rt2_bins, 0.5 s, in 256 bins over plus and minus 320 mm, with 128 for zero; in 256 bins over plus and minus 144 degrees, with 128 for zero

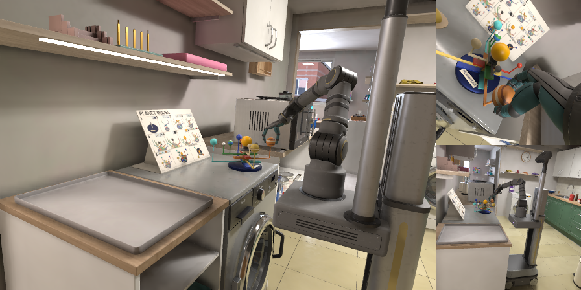R 353 -345 136, 0 0 -100, 100 1 0, 41, tips 13 11 105, 18 65 105, 3 64 105. Base. Camera -14 936 348, 45 -87 -18, -88 -47 5

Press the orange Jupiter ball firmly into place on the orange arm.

0 126 130 128 128 128 128 173 128 128 128 128 128 128 128 128 128 128 128 128
